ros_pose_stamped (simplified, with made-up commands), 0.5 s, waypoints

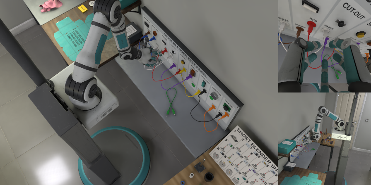R 579 73 257, 70 -29 -66, -55 -81 -23, 44, tips 0 -30 147, 29 -10 147, 18 25 147, -17 24 147, -28 -9 147. Base. Camera -69 -649 1692, 25 38 -89, 75 -66 -7
pose: {position: {x: 0.5790, y: 0.0731, z: 0.2571}, orientation: {x: 0.855, y: -0.311, z: 0.414, w: 0.017}}
gripper: {position: 0.0439}
thumb: {thumb_x: 0.0000, thumb_y: -0.0298, thumb_z: 0.1468}
index: {index_x: 0.0289, index_y: -0.0096, index_z: 0.1469}
middle: {middle_x: 0.0179, middle_y: 0.0246, middle_z: 0.1467}
ring: {ring_x: -0.0172, ring_y: 0.0242, ring_z: 0.1467}
little: {little_x: -0.0279, little_y: -0.0092, little_z: 0.1466}
base: {forward: 0.0000, left: 0.0000, turn_left: 0.000}

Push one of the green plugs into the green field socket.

pose: {position: {x: 0.5435, y: 0.0046, z: 0.2561}, orientation: {x: 0.732, y: -0.541, z: 0.391, w: 0.134}}
thumb: {thumb_x: 0.0000, thumb_y: -0.0299, thumb_z: 0.1468}
index: {index_x: 0.0291, index_y: -0.0095, index_z: 0.1468}
middle: {middle_x: 0.0179, middle_y: 0.0252, middle_z: 0.1466}
ring: {ring_x: -0.0172, ring_y: 0.0240, ring_z: 0.1467}
little: {little_x: -0.0283, little_y: -0.0092, little_z: 0.1468}
base: {forward: 0.0001, left: 0.0000, turn_left: 0.000}
